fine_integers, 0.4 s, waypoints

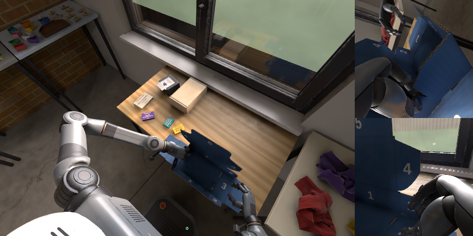R 435 -191 814, 14 66 -74, 95 10 28, 32, tips 17 23 123, 26 71 125, 6 72 124, -15 72 121. L 459 115 787, 54 -7 -84, -8 99 -14, 0, tips 17 -40 123, 24 -55 125, 6 -56 125, -12 -40 115. Base. Camera 235 -92 1672, 37 37 -85, 62 -78 -7
43490,-19139,81375,-16735,-20713,-9221,3155,1715,2320,12348,2570,7084,12455,560,7165,12445,-1483,7220,12137,45928,11511,78664,-1500,25627,-1453,0,1688,-4023,12258,2418,-5491,12497,560,-5625,12511,-1206,-4011,11528,0,0,0

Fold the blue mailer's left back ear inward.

48498,-20554,81598,-19968,-14968,-10924,3384,1715,2165,12374,2572,7202,12465,560,7241,12459,-1437,7217,12139,46101,11731,77611,-1515,25862,-1380,0,1776,-4743,12051,2400,-4971,12320,560,-5212,12348,-1244,-4904,12050,1,0,-2
